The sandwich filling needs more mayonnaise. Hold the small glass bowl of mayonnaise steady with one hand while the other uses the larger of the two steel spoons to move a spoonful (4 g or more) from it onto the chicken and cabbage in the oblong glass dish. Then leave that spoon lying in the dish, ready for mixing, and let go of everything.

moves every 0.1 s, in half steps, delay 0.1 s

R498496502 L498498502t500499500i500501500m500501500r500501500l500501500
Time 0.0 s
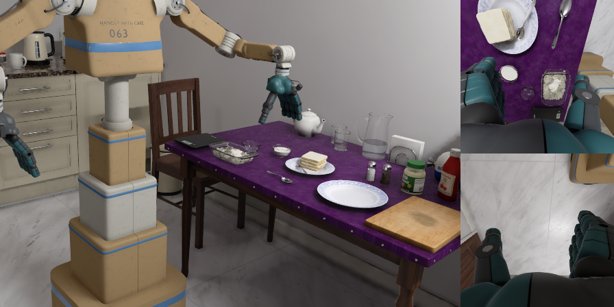C518 R341635593500600501574500567157t500404681i543593684m514593684r486593684l457593684e298563664 L561631788500600500425500434156t500597680i543407683m514407683r486407683l457407683e503565847

R502498502500498498500t500506500i500494500m500494500r500494500l500494500 L500500494t500494500i500506500m500506500r500506500l500506500
R508502503500494496500t500511500i500489500m500489500r500489500l500489500 L501504482500502498500t500488500i500512500m500512500r500512500l500512500
R516506505500486494500t500511500i500489500m500489500r500489500l500489500 L502514464498506494500t500488500i500512500m500512500r500512500l500512500
R526512506499480492500t500510499i500489500m500489500r500489500l500489500 L503528448497508490500t500489500i500511500m500511500r500511500l500511500
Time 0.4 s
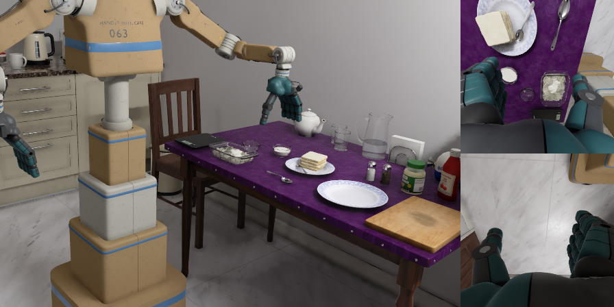C518 R343636593501600501572498570149t500411682i543585684m514585684r486585684l457585684e298563664 L562632785501600499424500434149t500589681i543415684m514415684r486415684l457415684e503567845

R534516506501474488500t500509499i500489500m500489500r500489500l500489500 L505540431497510488500t500490499i500511500m500511500r500511500l500511500
R541518507501468484500t500510499i500489499m500489499r500489499l500489499 L507550419497512488500t500490499i500511500m500511500r500511500l500511500
R545520509499466484500t500510499i500490499m500490499r500490499l500490499 L506560415495514488500t500490500i500511500m500511500r500511500l500511500
R547518509497466484500t500510500i500489500m500489500r500489500l500489500 L506564417495512486500t500489500i500511500m500511500r500511500l500511500
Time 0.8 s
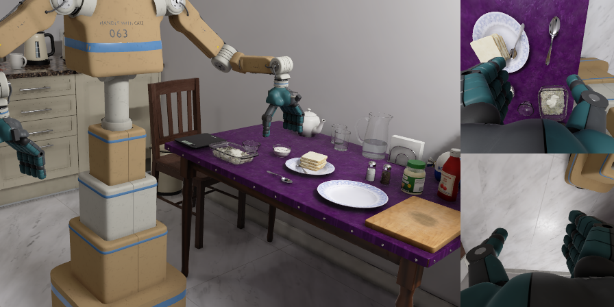C518 R351640594511599503555492583125t500422681i543572684m514572684r486572684l457572684e300567664 L563643769508600497420505441124t500578681i543428684m514428684r486428684l457428684e500579832

R549516511497466482500t500511500i500488500m500488500r500488500l500488500 L507566421497510486500t500489500i500511500m500511500r500511500l500511500
R547516511497466482500t500511500i500488500m500488500r500488500l500488500 L505566424497512486500t500489500i500511500m500511500r500511500l500511500
R549516511495466482500t500511500i500488500m500488500r500488500l500488500 L505562431495510488500t500490500i500511500m500511500r500511500l500511500
R549514511495468482500t500511500i500488500m500488500r500488500l500488500 L504554444495508490500t500489500i500511500m500511500r500511500l500511500
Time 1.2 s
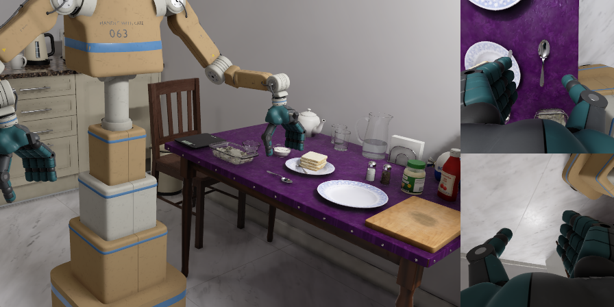C518 R362645596522597505530489595101t500432681i543559684m514559684r486559684l457559684e304572665 L565657752516598493415510448100t500567681i543441684m514441684r486441684l457441684e494590815

R551514513493468482500t500511500i500488500m500488500r500488500l500488500 L503540460497506490500t500489500i500511500m500511500r500511500l500511500
R553512512491468483500t500511500i500488500m500488500r500488500l500488500 L502526474497504492500t500489500i500512500m500512500r500512500l500512500
R553510512491466483500t500511500i500488500m500488500r500488500l500488500 L501514488498502496500t500489500i500505500m500505500r500505500l500505500
R553510512491468481500t500511500i500488500m500488500r500488500l500488500 Lt500489500i500505500m500505500r500505500l500505500
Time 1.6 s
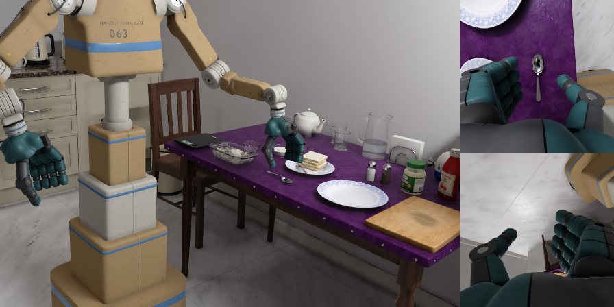C518 R373649598533594507504492600076t500443681i543545684m514545684r486545684l457545684e309576666 L566665743521597491414514451077t500556681i543453684m514453684r486453684l457453684e491593805

R553510512489468481500t500512500i500495500m500495500r500495500l500495500 Lt500497499
R553508512487468481500t500512500i500495500m500495500r500495500l500495500 Lt500490498i500507499m500507499r500507499l500507499
R553506512487470483500t500512500i500496500m500496500r500496500l500496500 Lt500496500i500502500m500502500r500502500l500502500
R555508514487470483500t500503499i500497499m500497499r500497499l500497499 Lt500493499i500503499m500503499r500503499l500503499
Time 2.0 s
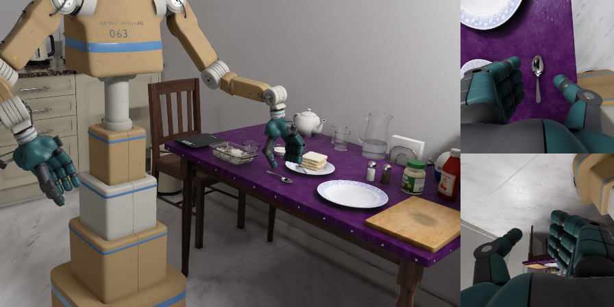C518 R385651600544589509479501598057t500455681i543537684m514537684r486537684l457537684e314580667 L566666743521597491414514451064t500548680i543458684m514458684r486458684l457458684e491593805

R555506514485470481500t500511498i500493499m500493499r500493499l500493499 Lt500485498i500506499m500506499r500506499l500506499
R553506514485470481500t500505500i500499500m500499500r500499500l500499500 Lt500499500i500499500m500499500r500499500l500499500
R549504513485474483500t500508499i500498500m500498500r500498500l500498500
R545502511485478485500t500515496i500495499m500495499r500495499l500495499
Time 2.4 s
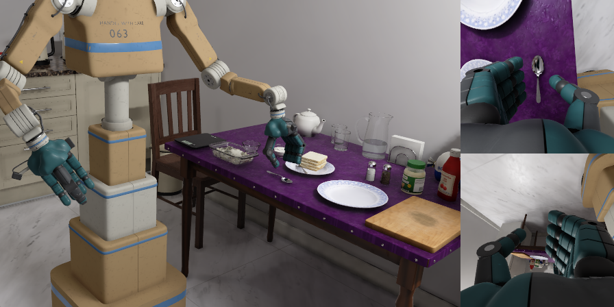C518 R397653602554583511458515590044t500462680i543532683m514532683r486532683l457532683e320585668 L566666743521597491414514451054t500540679i543461683m514461683r486461683l457461683e491593805

R535500512489482489500t500500501i500501500m500501500r500501500l500501500
R523498509493488492500t500498501
R510498505496494494500t500494502
R502498502
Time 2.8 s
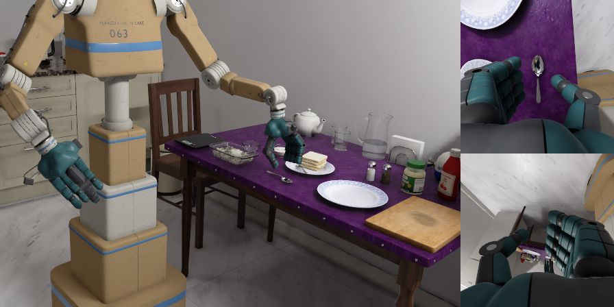C518 R404654604559580512450525583040t500466680i543532683m514532683r486532683l457532683e324587669 L566666743521597491414514451060t500544680i543458683m514458683r486458683l457458683e491593805

hold
hold
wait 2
R498494504
R498492504 L498494502
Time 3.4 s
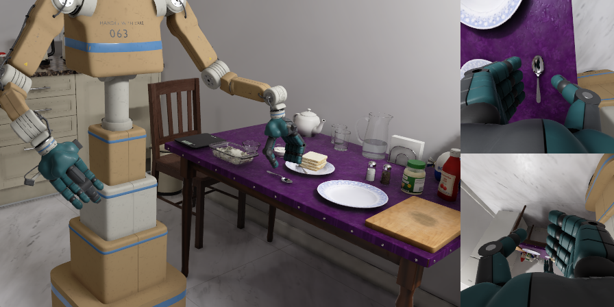C518 R404654604560580511450526582044t500464680i543533683m514533683r486533683l457533683e324587669 L566666743521597491414514451061t500545680i543458683m514458683r486458683l457458683e491593805

hold
hold
R498496502
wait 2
L500496502
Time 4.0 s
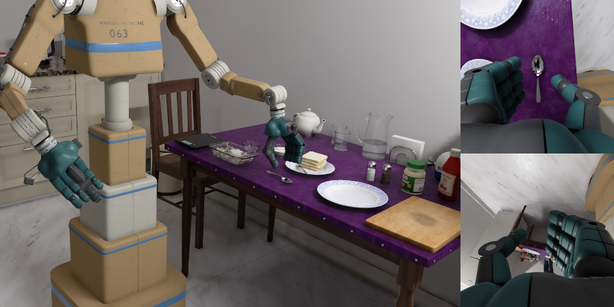C518 R404654604560580511450526583044t500464680i543533683m514533683r486533683l457533683e324587669 L566666743521597491414514451061t500545680i543458683m514458683r486458683l457458683e491593805

Re508506493 Le506504494
hold
Re504512494 Le506512496
R500494502e501516492 L500494502e508516497
Re499520492 Le508520499
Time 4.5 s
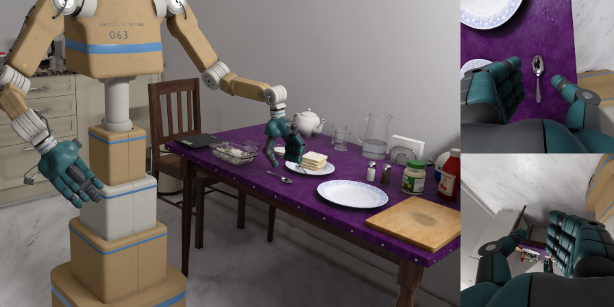C518 R404654604559580511450526582044t500464680i543533683m514533683r486533683l457533683e323588669 L566665743521597491414514451061t500545680i543458683m514458683r486458683l457458683e491595805

R500492502e499518490 Le510518497
Re499520490 Le510522497
Re497522490 Le512524497
Re497524490 Le512526499
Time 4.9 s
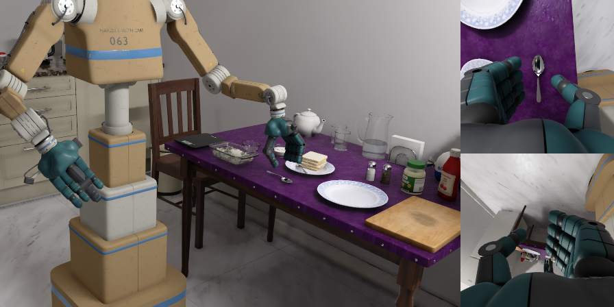C518 R404653604559580511450526582044t500464680i543533683m514533683r486533683l457533683e320592668 L566665743521597491414514451061t500545680i543458683m514458683r486458683l457458683e492600807

Re497524488 L500496502e514528499
Re497526486 Le514528499
Re497526486 Le516528499
R500496502e497526486 Le516528497
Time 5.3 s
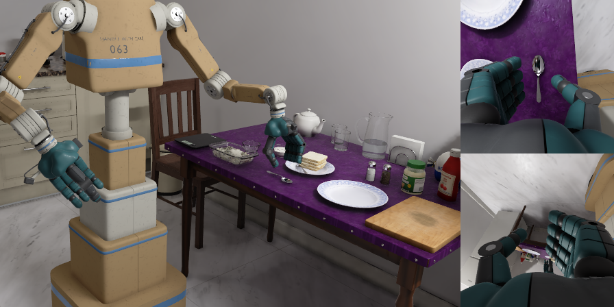C518 R404654604559580511450526583044t500464680i543533683m514533683r486533683l457533683e317597667 L566665743521597491414514451061t500545680i543458683m514458683r486458683l457458683e494606809

Re497526486 L500496502e516528497
Re497524486 Le516528497
Re497524484 Le518528497
Re497524484 Le518528497
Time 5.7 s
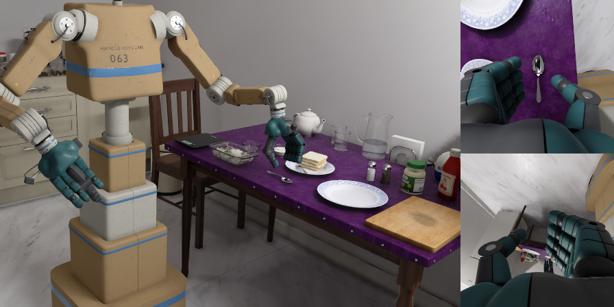C518 R404654604559580511450526583044t500464680i543533683m514533683r486533683l457533683e314602664 L566665743521597491414514451061t500545680i543458683m514458683r486458683l457458683e497612811

R500496504e499524484 L500496500e518528495
Re499524484 Le518526495
Re499522484 Le518526497
Re499522484 Le518526497
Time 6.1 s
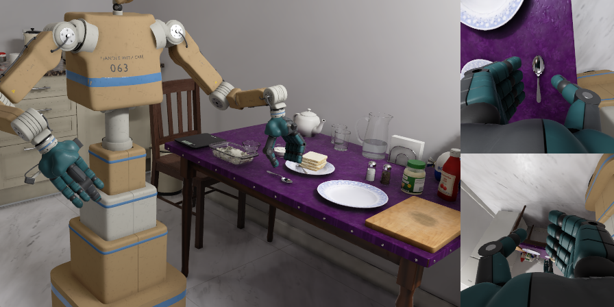C518 R404654604559580511450526583044t500464680i543533683m514533683r486533683l457533683e311607662 L566665743521597491414514451061t500545680i543458683m514458683r486458683l457458683e500618812

Re499522484 Le518526497
Re501520484 Le520524495
Re501520484 Le520524495
R500498502e503522484 Le520524495
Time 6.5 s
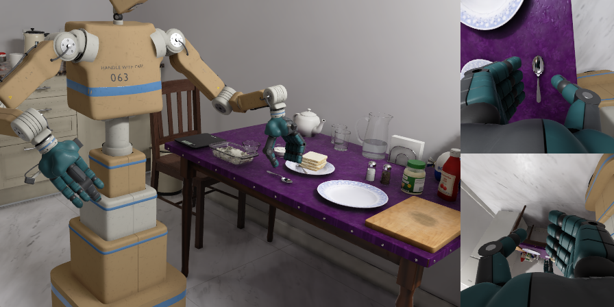C518 R404653604559580511450526583044t500464680i543533683m514533683r486533683l457533683e309610659 L566665743521597491414514451061t500545680i543458683m514458683r486458683l457458683e504624813

Re501520484 L500498502e520524495
Re501520484 Le520522495
Re501520484 Le520522495
Re503518486 Le516520493
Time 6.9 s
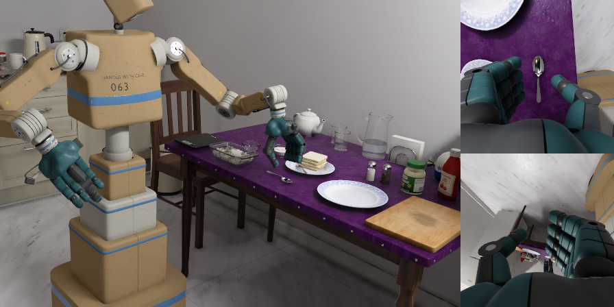C518 R404654604559580511450526583044t500464680i543533683m514533683r486533683l457533683e306613656 L566665743521597491414514451061t500545680i543458683m514458683r486458683l457458683e508629814

Re505516490 Le514516493
Re507514491 L500498502e509512491
R498500502e509516491 Le507512491
R498498502502498500500e509516491 Le507510491
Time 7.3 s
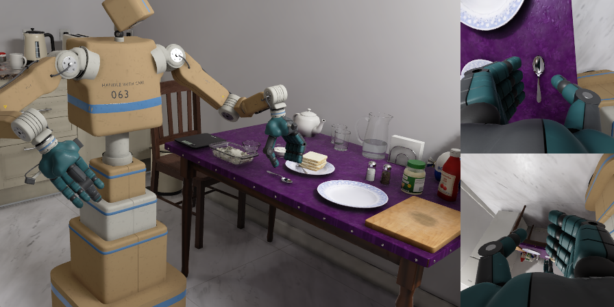C518 R404653604559580511450526583044t500464680i543533683m514533683r486533683l457533683e305614654 L566665743521597491414514451061t500545680i543458683m514458683r486458683l457458683e511632814

R500498504e512516493
R500498502500500500500
R498498502
hold
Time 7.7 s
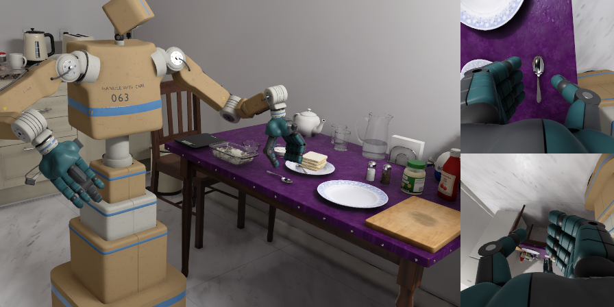C518 R405654604559580512450525583044t500464680i543533683m514533683r486533683l457533683e305615653 L566665743521597491414514451061t500545680i543458683m514458683r486458683l457458683e512633814

hold
hold
R504500504498498498500 L502506500500500502500
R510500505494494496500 L506514498502500506500
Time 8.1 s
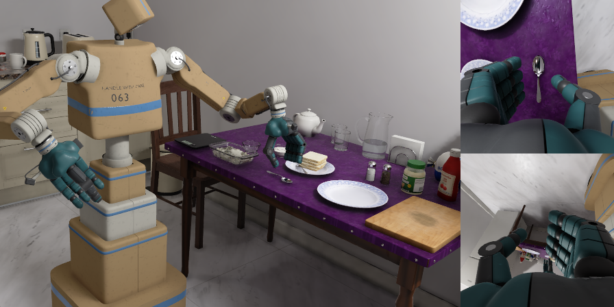C518 R404654604559580512450526582044t500464680i543533683m514533683r486533683l457533683e305615653 L566665743521597491414514451061t500545680i543458683m514458683r486458683l457458683e512633814

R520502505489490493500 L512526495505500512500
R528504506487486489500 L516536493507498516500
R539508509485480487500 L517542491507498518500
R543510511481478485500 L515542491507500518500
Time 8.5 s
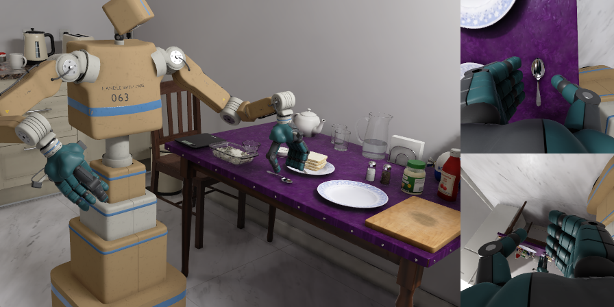C518 R410655605563577511444535575044t500464680i543533683m514533683r486533683l457533683e307619654 L569672741511599495413507451061t500545680i543458683m514458683r486458683l457458683e513634807

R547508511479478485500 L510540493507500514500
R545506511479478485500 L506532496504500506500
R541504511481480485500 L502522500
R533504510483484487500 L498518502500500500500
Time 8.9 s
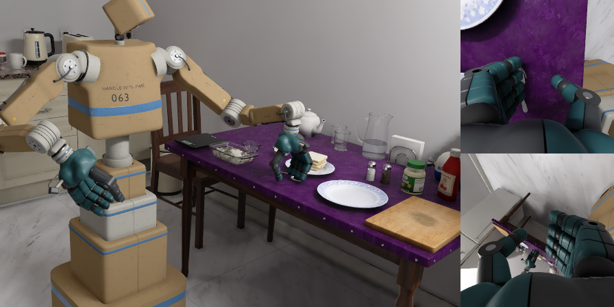C518 R420658607569571511437552558044t500464680i543533683m514533683r486533683l457533683e313627655 L572680740503600500413502451060t500545680i543458683m514458683r486458683l457458683e513633798

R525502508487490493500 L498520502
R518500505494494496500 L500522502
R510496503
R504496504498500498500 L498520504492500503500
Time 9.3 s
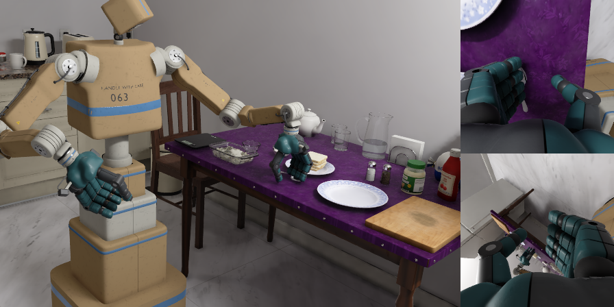C518 R425658608572568512436559550044t500464680i543533683m514533683r486533683l457533683e317632656 L572681739504600503413505451060t500545680i543459683m514459683r486459683l457459683e513634795

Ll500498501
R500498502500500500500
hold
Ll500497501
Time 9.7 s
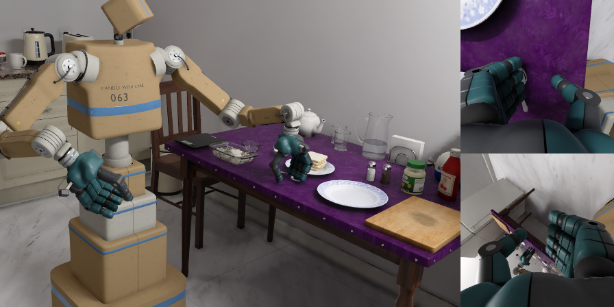C518 R425659608572568511436559549044t500464680i543533683m514533683r486533683l457533683e317632656 L572681739504600503413505451060t500545680i543459683m514459683r486459683l457459683e513634795

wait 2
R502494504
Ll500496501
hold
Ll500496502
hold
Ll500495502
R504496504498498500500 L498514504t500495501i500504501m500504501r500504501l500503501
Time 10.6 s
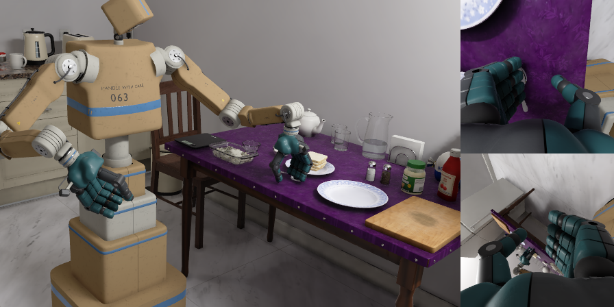C518 R425658608572568511436559549044t500464680i543533683m514533683r486533683l457533683e318632656 L572681739504600503413505451060t500545680i543459683m514459683r486459683l457459683e513634795

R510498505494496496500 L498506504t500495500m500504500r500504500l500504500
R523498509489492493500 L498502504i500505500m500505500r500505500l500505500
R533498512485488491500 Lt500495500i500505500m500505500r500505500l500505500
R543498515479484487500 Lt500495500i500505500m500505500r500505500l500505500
